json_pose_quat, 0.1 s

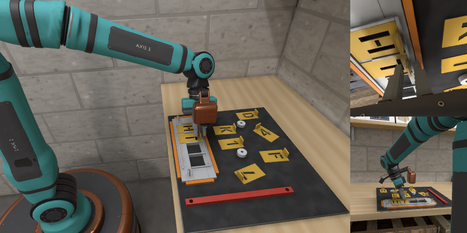R 546 236 37, 12 -36 -93, 94 33 -1, 18. Camera 605 -293 507, -21 77 -60, 97 24 -3
{"arm": {"position": [0.546, 0.236, 0.037], "rotation": [0.154, 0.565, 0.802, -0.113], "gripper": 0.018}}

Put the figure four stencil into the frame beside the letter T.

{"arm": {"position": [0.546, 0.236, 0.042], "rotation": [0.153, 0.565, 0.803, -0.112]}}
